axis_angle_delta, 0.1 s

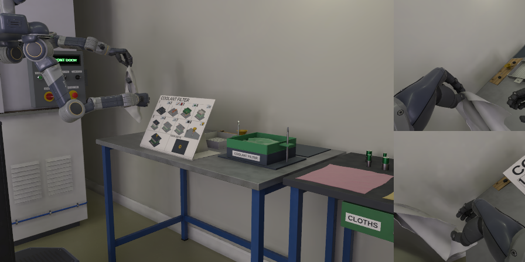R 650 -126 1110, 34 94 -9, 94 -34 0, 37, tips 15 21 124, 21 73 126, 4 73 126, -13 74 121, -27 76 109. L 659 -26 1292, 49 -18 -85, -80 29 -53, 0, tips 14 -39 124, 22 -51 126, 9 -54 127, -13 -47 122, -28 -49 109. Base. Camera -513 -1880 1270, 67 72 -17, 73 -68 -1

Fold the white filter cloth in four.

right position: 0.5 1.2 -0.1; rotation: 0.22 0.49 -0.84 0.1; gripper: 3.7; thumb: 0.0 0.0 0.0; index: 0.0 0.0 0.0; middle: 0.0 0.0 0.0; ring: 0.0 0.0 0.0; little: 0.0 0.0 0.0
left position: 0.0 0.0 0.0; thumb: 0.8 -4.3 -2.6; index: -0.3 2.5 -1.3; middle: -0.4 1.5 -0.9; ring: 0.0 0.0 0.0; little: 0.0 -0.1 0.0
base: 0.0 0.0 0.0
